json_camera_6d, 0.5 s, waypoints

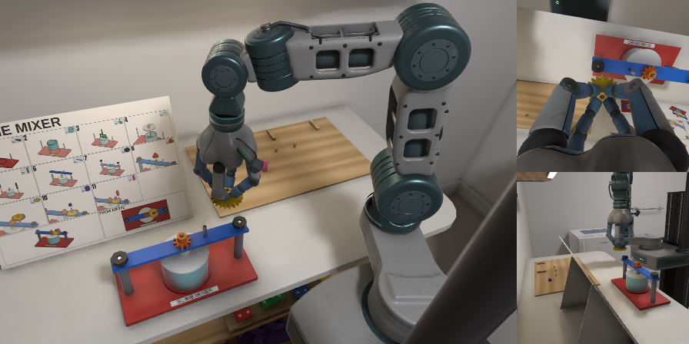R -64 34 766, -6 74 67, -97 -19 12, 13, tips 0 -17 156, 16 0 156, 0 14 155, -15 0 156. Base. Camera 736, 6 -74 -66
{"arm": {"position": [-0.064, 0.034, 0.766], "rotation": [-0.220, 0.641, -0.735, -0.974, -0.192, 0.124], "gripper": 0.013, "thumb": [0.000, -0.017, 0.156], "index": [0.016, 0.000, 0.156], "middle": [0.000, 0.014, 0.155], "ring": [-0.015, 0.000, 0.156]}, "base": [0.000, 0.000, 0.000]}

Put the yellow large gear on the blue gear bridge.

{"arm": {"position": [-0.104, 0.081, 0.734], "rotation": [-0.207, 0.639, -0.741, -0.977, -0.181, 0.116], "gripper": 0.000, "thumb": [0.000, -0.008, 0.152], "index": [0.000, 0.000, 0.147], "middle": [0.000, 0.001, 0.148], "ring": [0.001, 0.000, 0.147]}, "base": [0.000, 0.000, 0.000]}
